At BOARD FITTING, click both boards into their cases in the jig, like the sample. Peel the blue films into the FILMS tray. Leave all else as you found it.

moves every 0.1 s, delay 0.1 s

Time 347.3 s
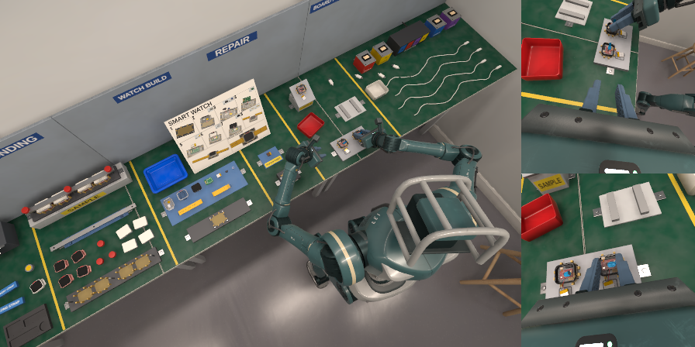C570 R613816420465571561586500550027e706777370 L563800387562569537551500414028e514803306

R500500500500500500500
hold
R500498500500500500504
R500495500
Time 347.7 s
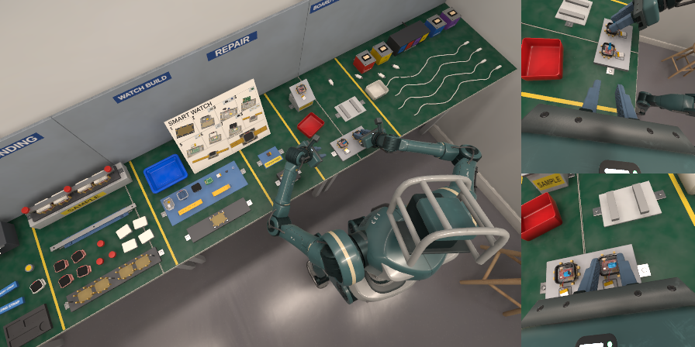C570 R613816420465572561586499550031e706777370 L563800387562569537551500414028e514803306

R499492500499500500500
R499491500498500499500
R498492500498500499500
hold
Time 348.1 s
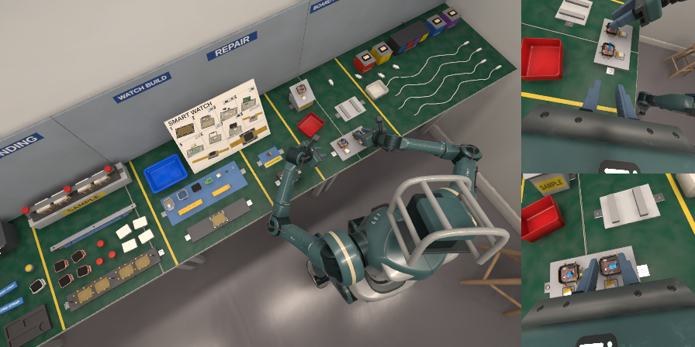C570 R613813420466573560586500550035e705776371 L563800387562569537551500414028e514803306

hold
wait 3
R500500500500500500464
hold
hold
